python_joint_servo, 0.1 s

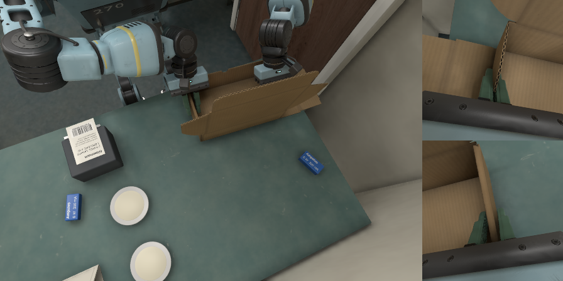R joints 137 -1 -106 101 -110 81 -68, 496 68 36, 51 -5 -86, -10 -100 0, 19. L joints 121 69 -94 119 -120 62 -128, 558 321 23, 54 -6 -84, -11 -99 0, 3. Torso joints 304. Base. Camera 820 -53 738, -28 18 -94, 41 91 5
right.servo_j([2.389, -0.023, -1.853, 1.761, -1.915, 1.418, -1.193])
right.gripper.move(0.019)
left.servo_j([2.106, 1.199, -1.643, 2.079, -2.093, 1.086, -2.231])
left.gripper.move(0.003)
torso.move(0.304)
base.move(0.000, 0.000, 0.000)

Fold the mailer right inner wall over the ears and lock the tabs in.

right.servo_j([2.372, -0.023, -1.865, 1.760, -1.931, 1.405, -1.184])
right.gripper.move(0.009)
left.servo_j([2.075, 1.213, -1.657, 2.089, -2.159, 1.035, -2.200])
left.gripper.move(0.004)
base.move(0.000, 0.000, 0.001)
